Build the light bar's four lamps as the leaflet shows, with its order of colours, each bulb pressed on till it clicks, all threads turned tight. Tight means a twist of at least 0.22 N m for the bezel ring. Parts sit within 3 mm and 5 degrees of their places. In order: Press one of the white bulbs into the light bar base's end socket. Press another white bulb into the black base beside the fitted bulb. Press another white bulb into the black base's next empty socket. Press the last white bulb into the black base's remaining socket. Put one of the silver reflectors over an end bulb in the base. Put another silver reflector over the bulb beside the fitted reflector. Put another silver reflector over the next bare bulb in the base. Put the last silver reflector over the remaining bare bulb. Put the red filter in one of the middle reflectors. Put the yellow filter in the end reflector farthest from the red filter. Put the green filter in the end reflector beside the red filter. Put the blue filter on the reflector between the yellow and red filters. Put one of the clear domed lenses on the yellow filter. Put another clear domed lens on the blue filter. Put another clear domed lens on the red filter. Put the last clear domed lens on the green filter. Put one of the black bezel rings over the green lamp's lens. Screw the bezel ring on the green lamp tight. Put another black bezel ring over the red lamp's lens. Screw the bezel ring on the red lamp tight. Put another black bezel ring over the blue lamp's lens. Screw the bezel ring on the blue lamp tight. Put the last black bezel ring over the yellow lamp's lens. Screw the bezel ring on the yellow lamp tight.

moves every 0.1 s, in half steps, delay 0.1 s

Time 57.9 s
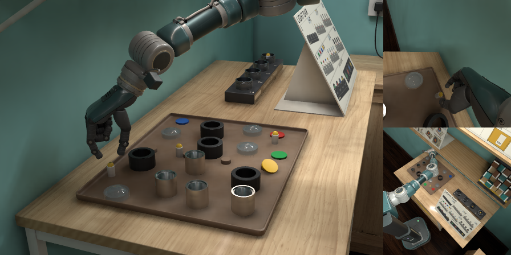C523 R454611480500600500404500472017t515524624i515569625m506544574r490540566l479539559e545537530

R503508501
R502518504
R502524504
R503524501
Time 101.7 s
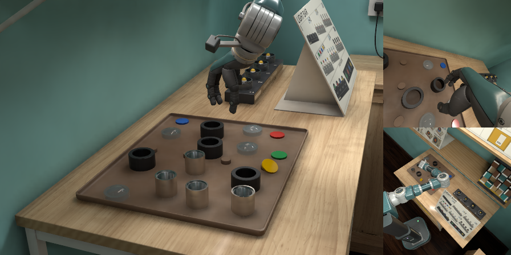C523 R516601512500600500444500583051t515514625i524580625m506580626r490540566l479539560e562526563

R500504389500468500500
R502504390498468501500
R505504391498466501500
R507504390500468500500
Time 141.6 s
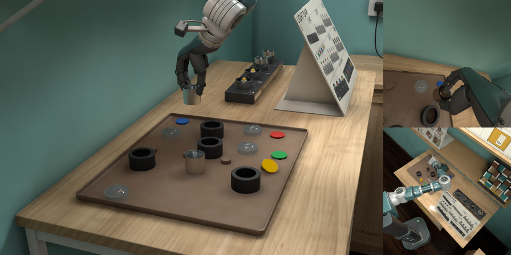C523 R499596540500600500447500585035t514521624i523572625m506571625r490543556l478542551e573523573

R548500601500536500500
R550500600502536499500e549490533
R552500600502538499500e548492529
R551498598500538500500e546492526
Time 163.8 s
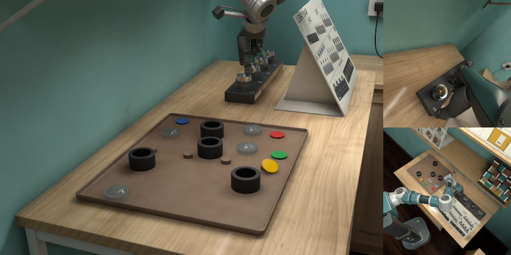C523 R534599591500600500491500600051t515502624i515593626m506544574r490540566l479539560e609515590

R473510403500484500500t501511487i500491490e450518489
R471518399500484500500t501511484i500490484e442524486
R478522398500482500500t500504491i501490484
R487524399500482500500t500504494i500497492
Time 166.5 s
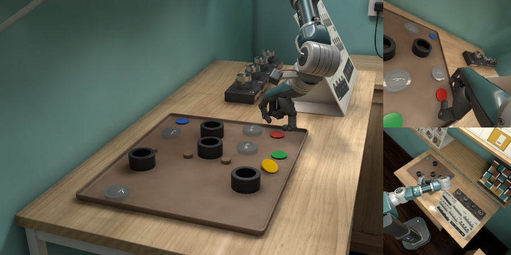C523 R549621527500600500449500586029t516517607i516577608m506544575r490540566l478539559e569525571

R504522494
R503524497
R502522499
R502518499
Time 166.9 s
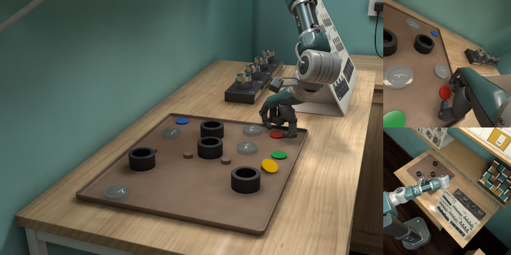C523 R549626527500600501449500586029t516517607i516577608m506544575r490540566l478539559e566526567

hold
hold
hold
R502504499t501505500i501495500
R502502499
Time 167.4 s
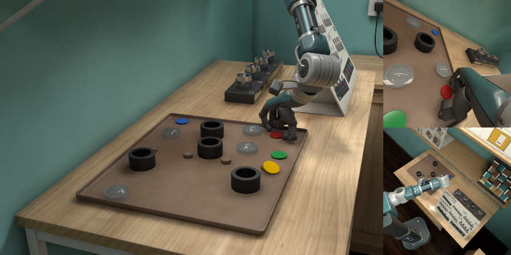C523 R549627526500600500449500586028t516517606i516577607m506544575r490540566l478539559e566527567

hold
Ri500495500
Rt500502500
Ri500495500
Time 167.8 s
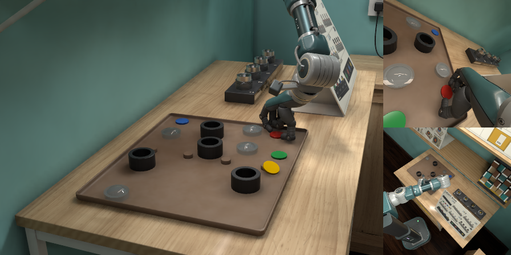C523 R549627527500600500449500586021t516521606i517571607m506544575r490540566l478539559e566527567

Rt500502500i500496500
Rt501504500i501496500
Rt500501500i500500501
Rt500503499i500498499m500500499r500500499l501500499
Ri500497499m500500497r500500497l501500498
Rt501504499i501496499l501500497
Ri501494499m500500497r500500497
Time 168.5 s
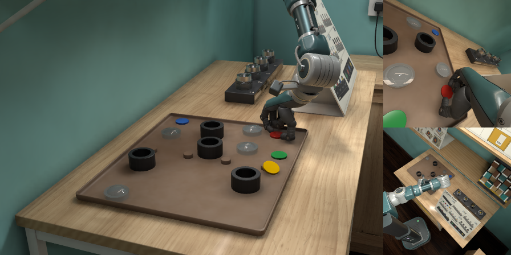C523 R549627526500600500449500586018t516523606i517569607m506544572r491540564l479539558e566527567

Rt501505499m500500497r500500497l500500498
hold
Rt500506498i501493497m500500497r499500497l500500498
hold
Rt500508498i501491497m500500497r500500497l500501498
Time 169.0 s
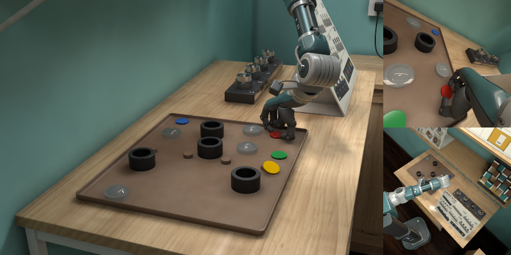C523 R549627526500600500449500586018t517523607i517569607m506544568r490540560l479539555e566527567

R502500499
R502494499m500500497r500501498l500501498
R502486499
R502478504500504500500
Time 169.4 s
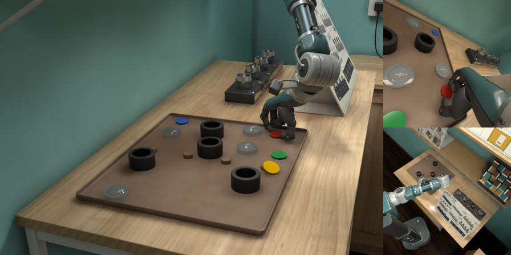C523 R549626526500600500449500586018t516523607i517568608m506544565r490541558l478540552e566526568

R498472512500510500500t501508497m500501498r500501499l500501499
R488466533500516500500e544490540
R477462558500520500500
R471464578500522500500r499501499
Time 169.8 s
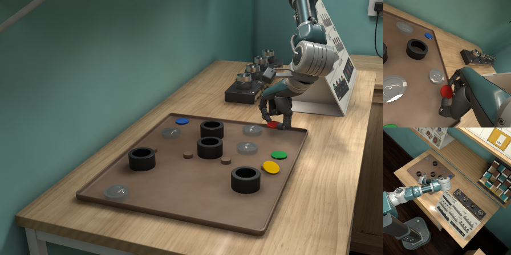C523 R546619533501600500458500591019t517523607i517569608m506545563r490542557l478541551e575524575

R465468589500522500500
R463474595500522500500
R463476597501522502500e557484532
R468478597501520502500e550488524
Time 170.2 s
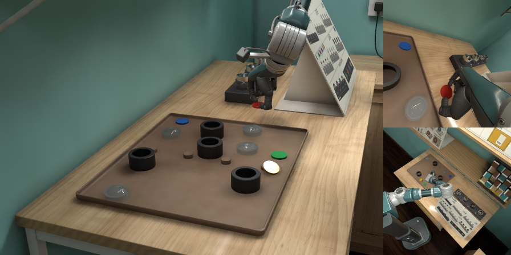C523 R538613553501600500473500596019t517523607i517568608m506545563r489542556l478541551e588520583

R473478599500520500500e549492522
R483480601500522500500
R492480602501522502500
R501478602503522501500
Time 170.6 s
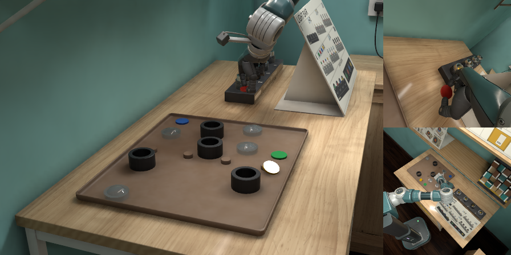C523 R534609574500600499488501599019t517523607i517569608m506545563r489542556l478541551e597517587

R510478603502522499500
R518478601500522500500e540494511
R524480601500522500500e540498511
R530482598500522500500
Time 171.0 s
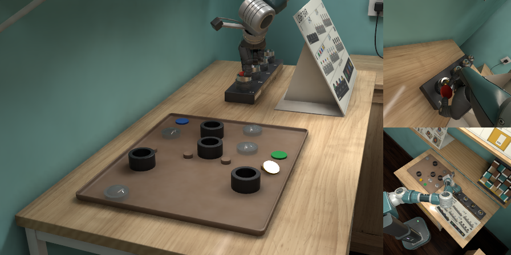C523 R537605596500600499504501600019t517523607i517569608m506545563r489542556l478541551e607515589

R531486598502520499500
R532492593503520501500
R530498585501520502500
R522510560500518500500
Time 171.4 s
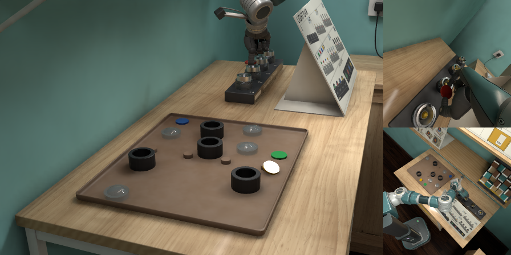C523 R543603616500600500518501598019t517523607i517569608m506545563r489542556l478541551e613514591

R514520537502512499500
R505516515502506499500
hold
hold
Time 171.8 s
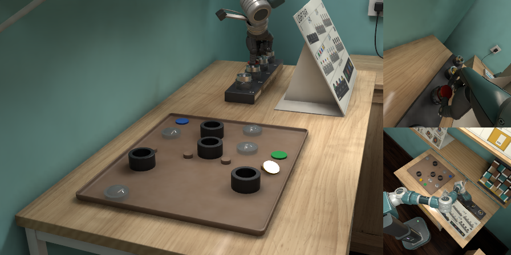C523 R545606622500600500524500597019t517523607i517569608m506545563r489542556l478541551e612516591

hold
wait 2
R500500496
R499500494
hold
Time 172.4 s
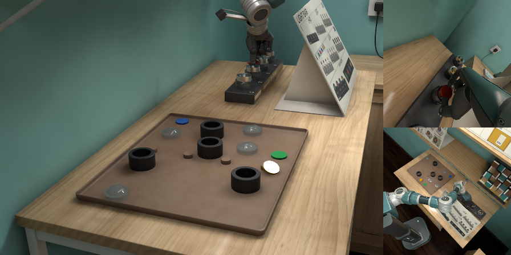C523 R545606621500600500524500597019t517523607i517569608m506545563r489542556l478541551e612516591

hold
hold
R500500496502500510500t500507497i502493497r500501499
R499500494503500518500t499506497i501493497
R501500493506500524500i501494497
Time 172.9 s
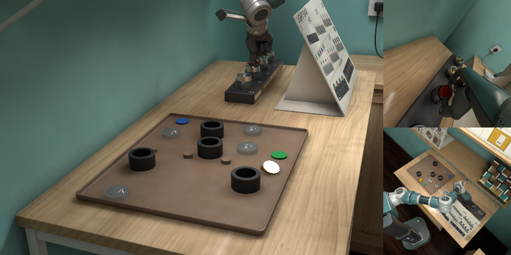C523 R544606621496600501524500597018t517523607i518569608m506545563r490543556l478541551e614516591

R499502492505500522500t500505498i501494498
R499504494504500514500
R501506497i501494498
R502506499t500504498
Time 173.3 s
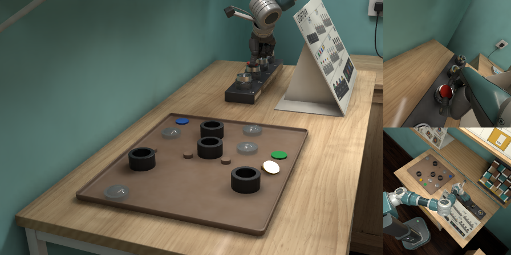C523 R544607620484599504524500597018t516524607i518569608m506545563r490543556l478541551e618517592

R504504498
R506500498
R506500498
R504500498499500494500
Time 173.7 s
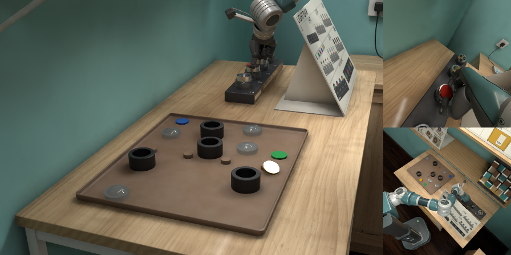C523 R544608621484599504524500597018t516524607i517569608m506545563r490543556l478541551e618517592

R501500497499500487500
R499498498497500484500
R497498497497500484500
hold
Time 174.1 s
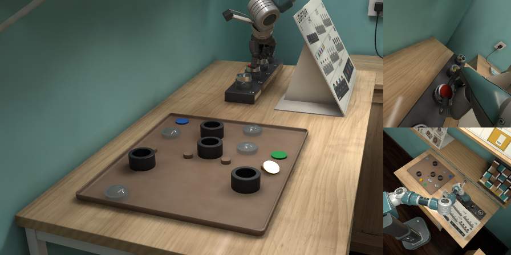C523 R545608621493600502524500597018t516524607i517569608m506545563r490543556l478541551e614517591

hold
hold
hold
hold
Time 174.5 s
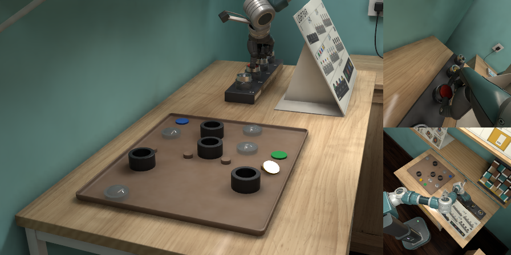C523 R545608621495600502524499597018t516524607i517569608m506545563r490543556l478541551e613516591

Rt500502499i500497499
Rt499500500i500499500
Rt500499500i500501500
Rt500498500i500502500
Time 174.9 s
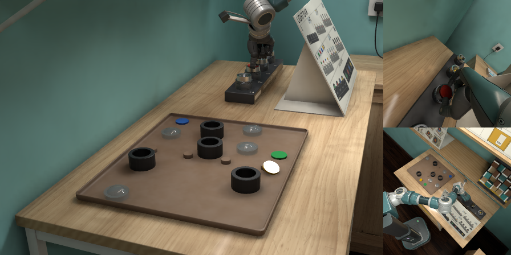C523 R544608621495600502524499597018t516524607i517569608m506545563r490543556l478541551e613516591

Rt500496500i500505500m500499502r500499501l500499501
Rt499494500i499507499m500499506r500499502l500499504
Rt500495500i499507499m500498507r500498506l500499503
Ri499504500m500499507r500499504l501499505
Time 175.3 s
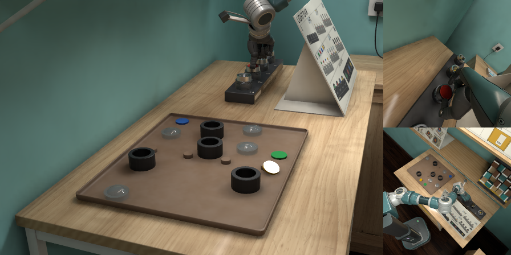C523 R544608621495600502524499597027t515518607i516576607m506543568r490541559l478540554e613517591

Rm500500505r501497504l501499504
Rm500501504r500498503l501499504
Ri500499500r500499503
hold
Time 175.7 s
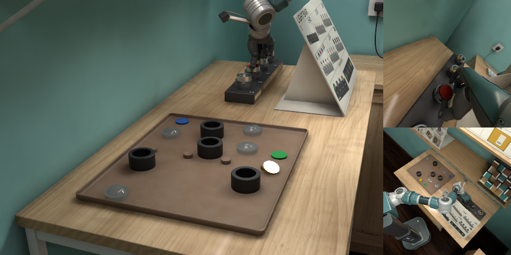C523 R544608621495600502524499597029t516517607i516577608m506544574r490539564l478539559e613517591

hold
R499482494501494497500r500501501e504498500
R498462490503484497500r500501501
R496450480506474493500r500501501
R493448468508468492500r500500501
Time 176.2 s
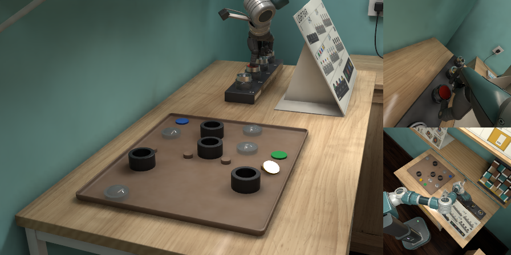C523 R544603620497600503517498599029t516517607i516577608m506544574r490540565l479539559e615513591

R486452454508464492500r500500501
R483460440506462493500
R481468432506464493500
R481472430508464492500
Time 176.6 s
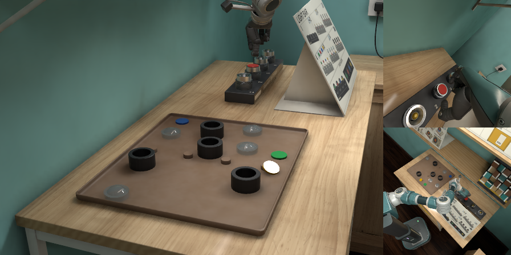C523 R542594610501600508490493599029t516517607i516577608m506544574r490540566l479539559e616506589

R479478426507464491500
R478482424507464491500e481492495
R478486424508464492500
R481490426506464493500
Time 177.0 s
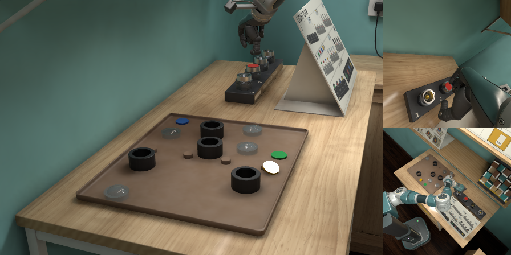C523 R537590596505599514465489593029t516517607i516577608m506544574r490540566l479539559e613503588

R480492424506464493500
R480492424507464491500
R477494423507464491500
R478496424508464492500
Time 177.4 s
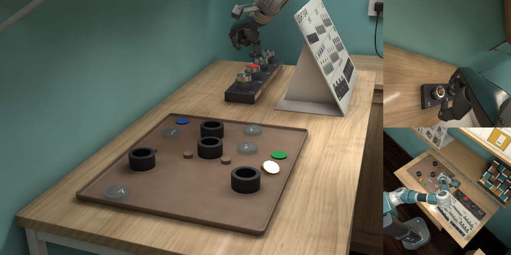C523 R533588580506598520441488580029t516517607i516577608m506544574r490540566l479539559e607501586

R480498424506464493500
R481498426506464493500
R481498426505464491500
R480498424507464491500e464510492
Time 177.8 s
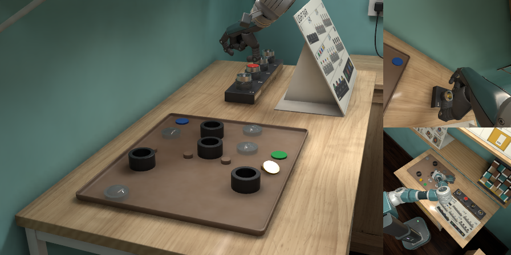C523 R529588565506596526422488561029t516517607i516577608m506544574r490540566l479539559e600501584

R480498424508464492500e464514492
R483500425508464492500
R495500424506464493500
R508502422506464493500
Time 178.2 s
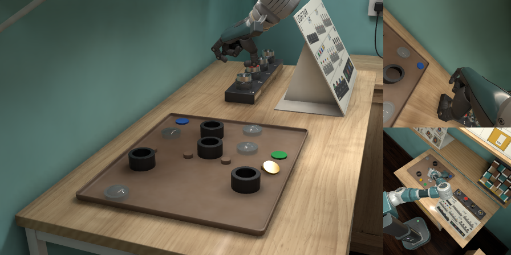C523 R525588550504595532408491538029t516517607i516577608m506544574r490540566l479539559e592503582

R517502423506464493500
R519502424507464491500
R518504425507462491500
R518506425508464492500
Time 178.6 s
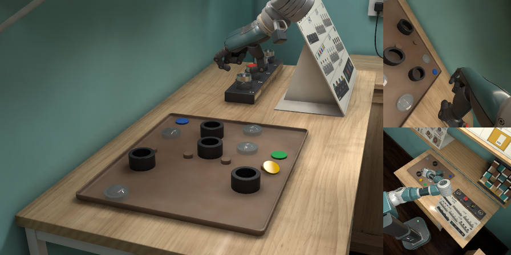C523 R528588535500593537401496512029t516517607i516577608m506544574r490540566l479539559e586505579

R518506425506464493500
R519508424505464491500
R518510425505464491500
R518512425508464492500
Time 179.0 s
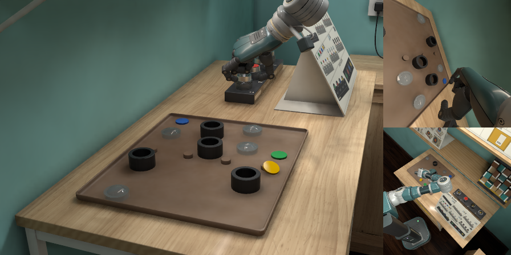C523 R531590519495591541401501486029t516517607i516577608m506544574r490540566l479539559e578509575

R516514427508464492500
R518516427508464492500
R519518428505464491500
R517522429505464491500
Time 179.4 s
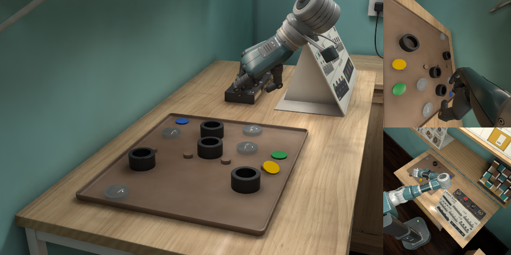C523 R534593504489589544408508461029t516517607i516577608m506544574r490540566l479539559e568516569

R516528432508464492500
R517534434508464492500
R517538438505464491500
R515544443505464491500
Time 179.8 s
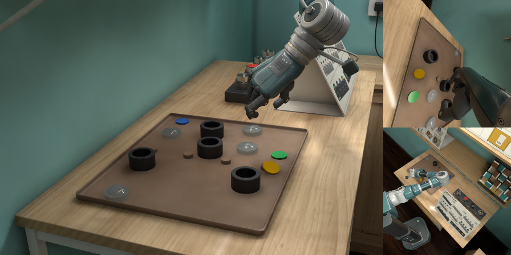C523 R537600490483588545422516439029t516517607i516577608m506544574r490540566l479539559e560524561

R513552451506464493500
R513558459506464493500
R510556472506464493500
R508550483508464492500
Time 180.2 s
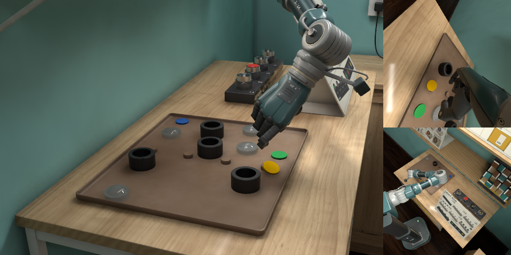C523 R539611480477587543442523422029t516517607i516577608m506544574r490540566l479539559e556531555

R505540491506470493500
R505530496502480495500
R504516498501490497500
R504504500500496500500
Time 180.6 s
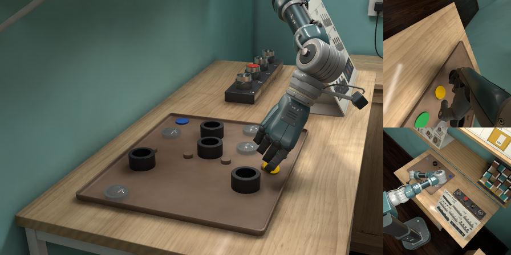C523 R539619479473587542458528414029t516517607i516577608m506544574r490540566l479539559e556533554

hold
hold
hold
hold
R503500501
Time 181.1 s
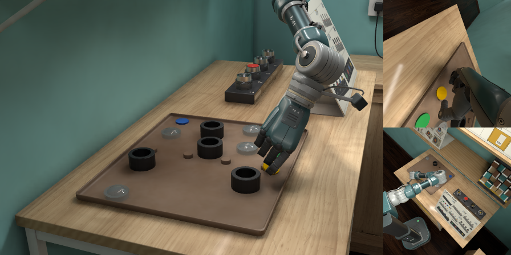C523 R539619479472587541459528413029t516517607i516577608m506544574r490540566l479539559e556533554

R503498503
hold
hold
hold
R500496500496496491500
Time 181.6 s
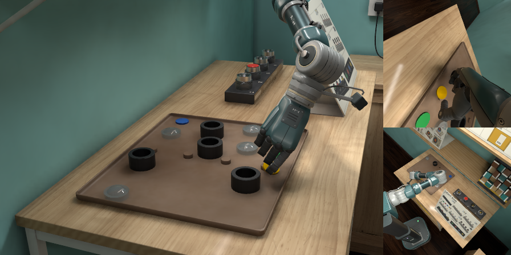C523 R539619479472587541459528413029t516517607i516577608m506544574r490540566l479539559e556533555

R496494502493490479500
R494496502490488478500
R494502502491490480500
R496506500492492482500
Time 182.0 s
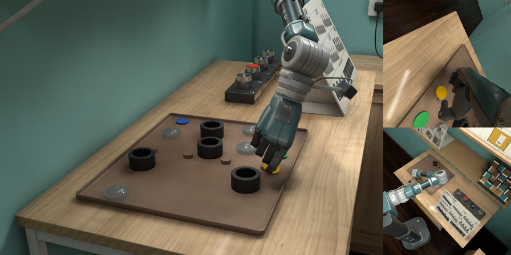C523 R538619479482592535470528409029t516517607i516577608m506544574r490540566l479539559e558529558

R497504499494494485500
R502502499
hold
hold
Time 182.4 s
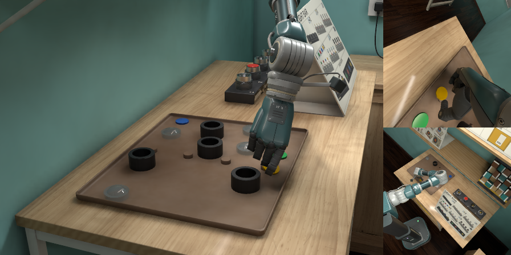C523 R538620479488594532474528408029t516517607i516577608m506544574r490540566l479539559e558528558

hold
R503506501500498504500
R505512502501498508500
R504520505501498508500
R501524508
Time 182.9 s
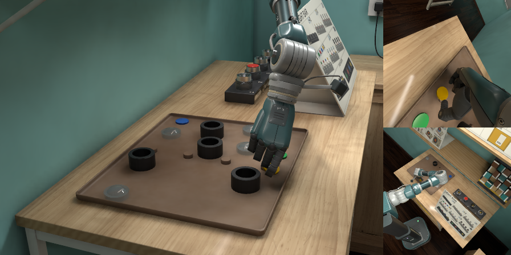C523 R538621479484593532474527407029t516517607i516577608m506544574r490540566l479539559e558529558

R500522509
R500514504
R502510504
hold
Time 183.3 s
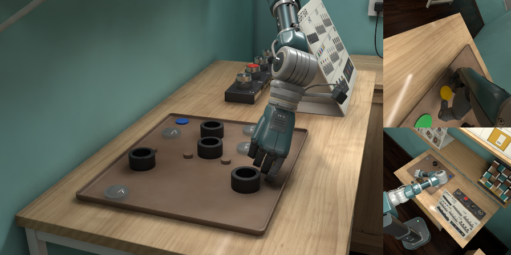C523 R537625480482593531474526407028t516517607i516576607m506544574r490540566l479539559e558529557

Ri499502501
R502506506i499503502
Rt501502500i500499502
Rt501505500i500496502
hold
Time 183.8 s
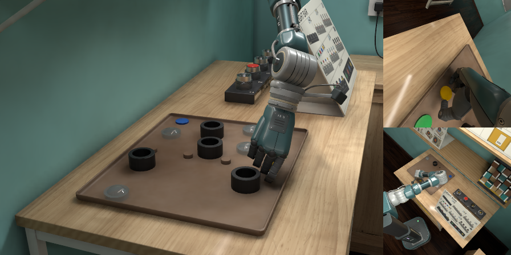C523 R537625480482594531474525407026t516519607i516575607m506544574r490540566l479539559e558529557

Rt500504500i500496501
R503508507504502498500i500496501
Rt500502500i500496501
Ri500496501
